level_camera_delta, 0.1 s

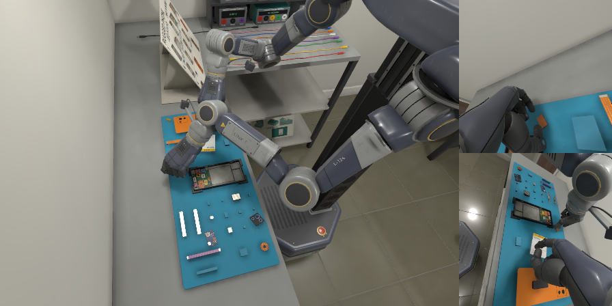R -10 643 619, 5 98 19, -26 19 -95, 0, tips 33 78 94, 29 110 121, 5 40 64, -10 37 59, -22 38 55. L -123 693 416, -2 100 1, 79 1 62, 14, tips 17 -26 107, 17 -67 107, 6 -44 74, -10 -40 66, -21 -39 60. Base. Camera 1518, 4 82 57, 100 -5 0

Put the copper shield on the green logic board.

R500500500500500500500t500500500i499500500m500499500r500500500l500500501 L499500499500518500501t500500500i500500500m500500500r500500500l500500500 B500500500
